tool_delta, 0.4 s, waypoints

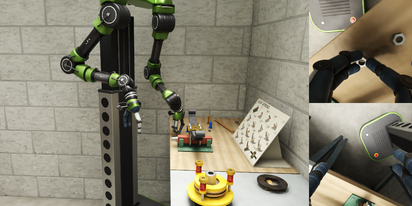R -109 417 1224, 0 100 1, -57 -1 82, 103, tips 0 -61 145, 12 59 147, -12 59 147. L 161 566 1580, -2 100 -2, 71 3 71, 6, tips 0 17 144, 12 -5 146, -12 -7 146. Base. Camera 1435, 0 23 97, 100 -1 0

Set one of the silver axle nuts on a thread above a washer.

R500500500500500500501t500500500i500500499m500500499 L501452368502501514494t500486494i500511495m500510495 B500500500
